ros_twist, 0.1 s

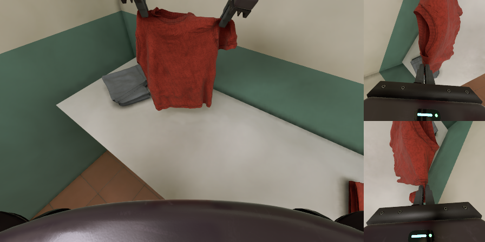R 625 -128 471, 47 19 -86, 88 -3 48, 4. L 626 111 496, 48 -7 -87, -88 2 -48, 3. Base. Head 0 54. Camera 127 0 637, 58 0 -81, 0 -100 0

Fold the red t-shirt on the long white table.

right_twist: {linear: {x: 0.153, y: -0.006, z: -0.004}, angular: {x: 0.00, y: -0.06, z: 0.20}}
right_gripper: {position: 0.006}
left_twist: {linear: {x: 0.091, y: -0.020, z: -0.004}, angular: {x: 0.04, y: -0.06, z: 0.18}}
left_gripper: {position: 0.001}
cmd_vel: {linear: {x: 0.000, y: 0.000}, angular: {z: 0.00}}
head: {pan: 0.00, tilt: 0.00}
